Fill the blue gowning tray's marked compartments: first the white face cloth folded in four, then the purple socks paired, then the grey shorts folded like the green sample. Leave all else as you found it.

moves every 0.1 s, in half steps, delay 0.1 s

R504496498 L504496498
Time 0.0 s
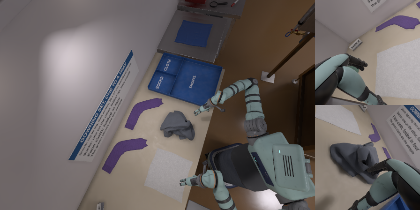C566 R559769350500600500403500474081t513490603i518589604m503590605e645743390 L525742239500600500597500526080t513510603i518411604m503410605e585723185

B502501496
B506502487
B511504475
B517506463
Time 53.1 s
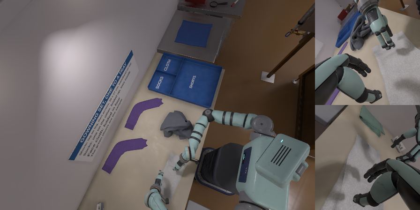C566 R512790255500600500430500429041t513513605i518566605m503566605e567750335 L482778240500600500478500402043t512488604i518433605m503433605e523737164

R488494439498470501500 L525520539500524500500
R488494439500472500500t500499500i500501500m500501500 L522522536500522500500
R491492444500472500500 L518526529500522500500
R494496456499476503500 L516530519500520500500
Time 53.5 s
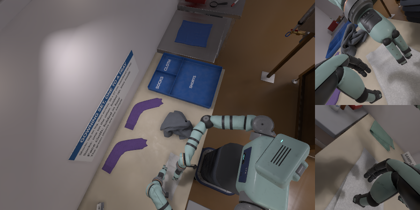C566 R509790242501600500447501415042t513512605i518567605m503567605e562747322 L486784247500600500461500408043t512489604i518433605m503433605e521741171

R498504472499484503500 L509532509500514500500
R500510487498490501500 L504532503
R502514495 L503530501499502503500
R501512497500500500500 L503522501
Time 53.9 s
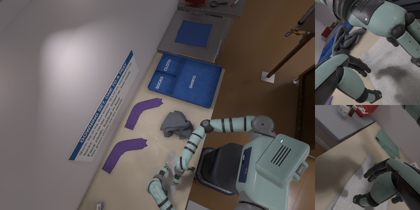C566 R508792238500600500455500411043t513512605i518567605m503567605e562748317 L487792248500600500455500411043t512489604i518433605m503433605e521746174

R502504499 L503508501500500500500
hold
R504498503
hold
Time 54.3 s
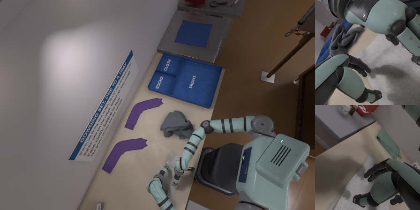C566 R508793237500600500455500411043t513512605i518567605m503567605e562749317 L487793248500600500454500411043t512489604i518433605m503433605e521746174

hold
R503498501 L503498501
R503502501 L504502500
R503506501 L504506500
R503506501 L503508501
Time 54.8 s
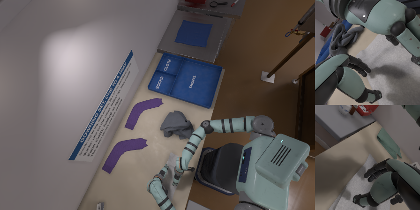C566 R508794238500600500455500411043t513512605i518567605m503567605e562749317 L487794248500600500455500411043t512489604i518433605m503433605e522747174

R503506501501500502500 L504508503
R503508501 L504508503
R503506501 L503506501
R503502501 L503502501
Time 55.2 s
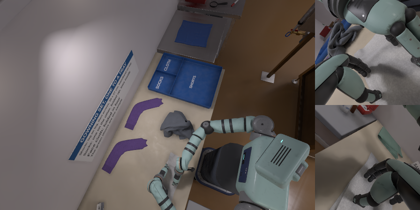C566 R508797238500600500455500411043t513512605i518567605m503567605e563750316 L487797248500600500455500411043t512489604i518433605m503433605e522748175

R504500500 L503500501
hold
hold
hold
